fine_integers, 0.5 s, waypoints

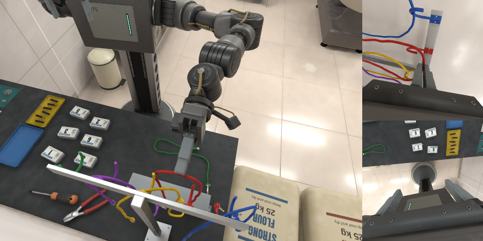R 314 -42 466, 0 0 -100, 0 -100 0, 110. L 799 395 472, 98 -14 -16, 15 -8 99, 5. Base. Camera 953 410 879, -55 -6 -83, -14 99 2
31420,-4220,46592,31407,-8,6,11000,79947,39471,47227,14383,11850,10682,524,0,0,0

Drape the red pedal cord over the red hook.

31409,-4266,46595,31413,-8,-2,11000,83422,40213,43498,14416,11827,10721,9,-1,-1,-3
